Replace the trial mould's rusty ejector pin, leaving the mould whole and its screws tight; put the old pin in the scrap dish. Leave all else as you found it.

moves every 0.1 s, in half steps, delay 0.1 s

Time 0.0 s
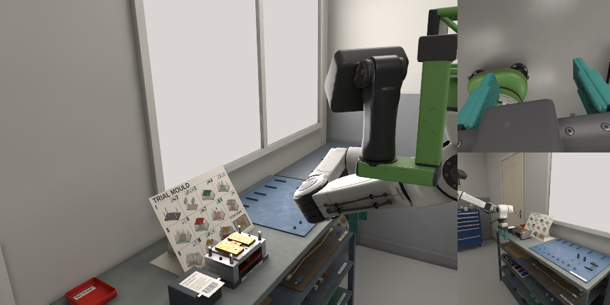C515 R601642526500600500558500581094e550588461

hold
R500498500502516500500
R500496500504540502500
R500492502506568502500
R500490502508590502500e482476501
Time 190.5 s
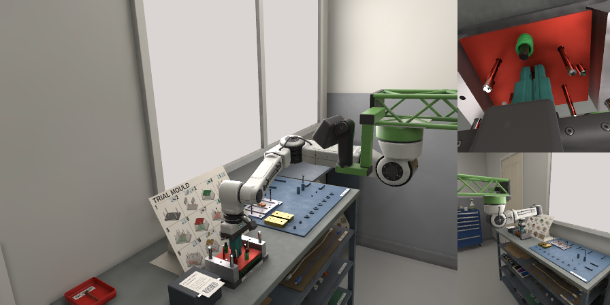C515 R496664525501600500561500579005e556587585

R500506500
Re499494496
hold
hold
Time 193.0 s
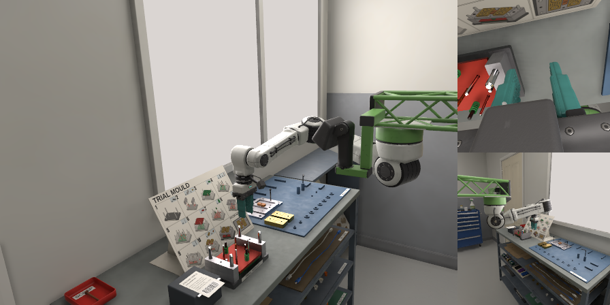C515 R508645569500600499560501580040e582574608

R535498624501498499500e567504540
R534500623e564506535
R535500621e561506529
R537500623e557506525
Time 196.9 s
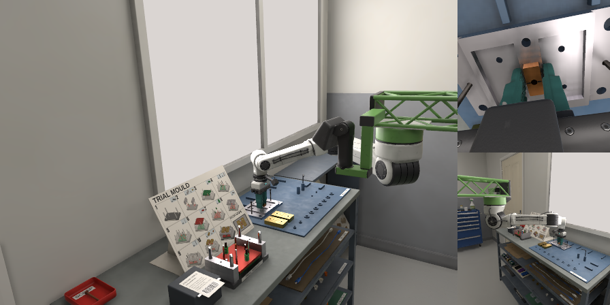C515 R529671639500600500560500580025e612594625

R499412501
R500390500
R500378500
R500378500e503436491
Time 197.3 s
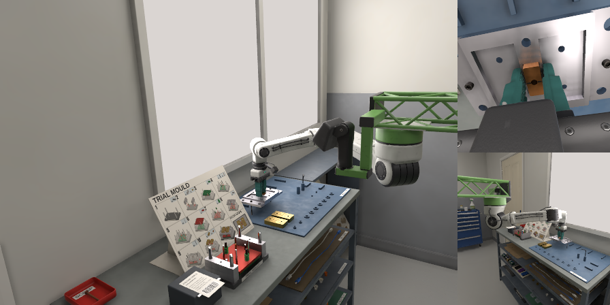C515 R528653639500600500560500580025e613586625

R500382497e500434489
R503386489e501436487
R511416455e515448490
R517446419e525458494
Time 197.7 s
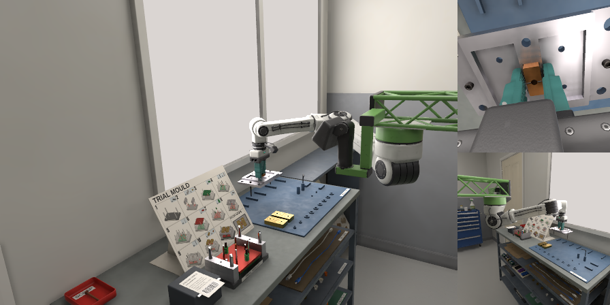C515 R529630638500600500560500580025e614573623

R521474398e527466495
R523486394e523468494
R519494389e511494500
R510496387e494512503
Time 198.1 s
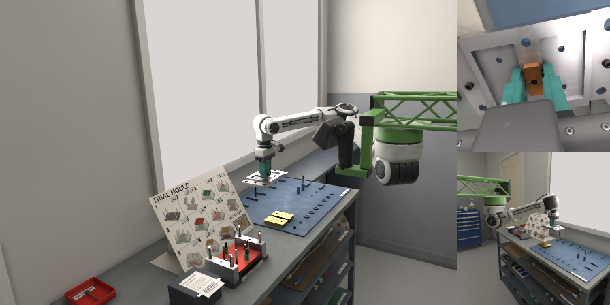C515 R533626616500600501560500580025e619565622

R496496387e476510499
R486494388e457494489
R473494390e443486481
R463494394e432486475
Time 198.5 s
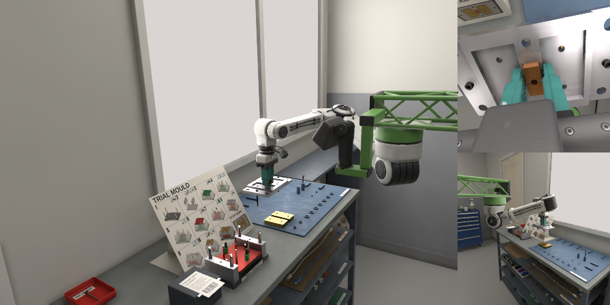C515 R532626593500600500560499580025e615566621

R455494397e423490470
R449494400e418490464
R446494400e412512464
R447494403e410528463
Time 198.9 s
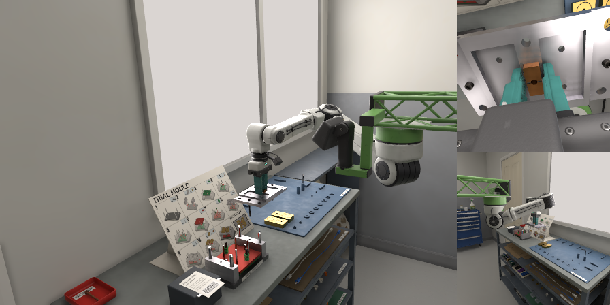C515 R522626571500600500560500580025e599564615

R447496403e413522454
R447494403e417504444
R445492402e421498437
R445494404e424498432
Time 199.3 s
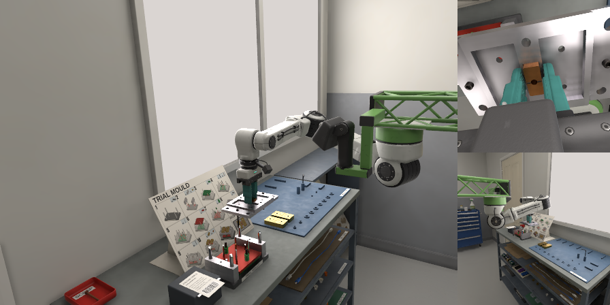C515 R511626551500600500560499580025e581568605

R447496403e428500427
R448502407e433506426
R457526421e443522438
R467548442e457530455
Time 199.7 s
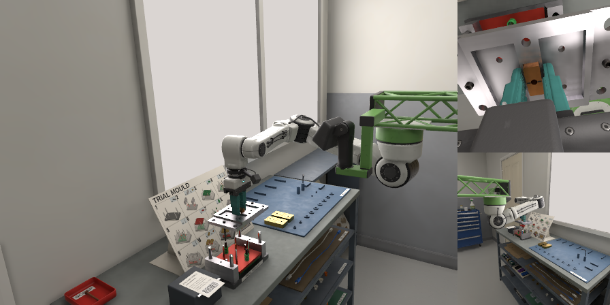C515 R499628531500600500560499580025e565569590

R484554470e476530479
R496546490e490526496
R501524501e499516504
Re500506503
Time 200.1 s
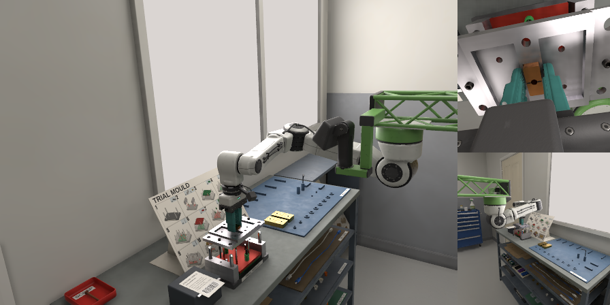C515 R496639525500600500560500580025e559575584

R500494503
hold
R501494501
hold
